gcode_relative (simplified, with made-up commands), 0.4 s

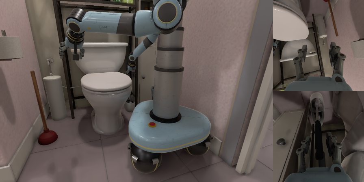R 330 -536 359, 18 -34 -92, 91 41 3, 50. L 488 153 629, 57 -56 -60, 79 58 21, 70. Camera 56 823 700, 15 -93 -33, -99 -16 0

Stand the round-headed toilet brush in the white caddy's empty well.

T1 G91 G1 X-6.9 Y14.5 Z13.6
